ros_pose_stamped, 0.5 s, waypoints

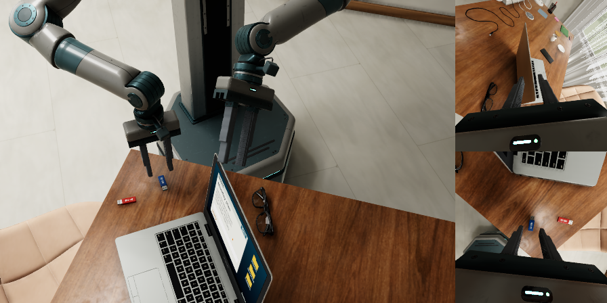R 495 -465 803, 9 -1 -100, -16 -99 0, 44. L 704 -365 1009, 57 -53 -63, -13 -81 57, 38. Camera 1321 -711 1901, -56 30 -77, 48 88 -1
right_pose: {position: {x: 0.4950, y: -0.4646, z: 0.8029}, orientation: {x: 0.996, y: -0.079, z: 0.044, w: 0.002}}
right_gripper: {position: 0.0439}
left_pose: {position: {x: 0.7036, y: -0.3646, z: 1.0087}, orientation: {x: 0.902, y: 0.030, z: 0.303, w: 0.305}}
left_gripper: {position: 0.0380}

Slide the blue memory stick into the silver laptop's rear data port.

right_pose: {position: {x: 0.4953, y: -0.4645, z: 0.7913}, orientation: {x: 0.996, y: -0.079, z: 0.044, w: 0.002}}
right_gripper: {position: 0.0349}
left_pose: {position: {x: 0.7024, y: -0.3701, z: 1.0001}, orientation: {x: 0.902, y: 0.030, z: 0.303, w: 0.305}}
left_gripper: {position: 0.0320}
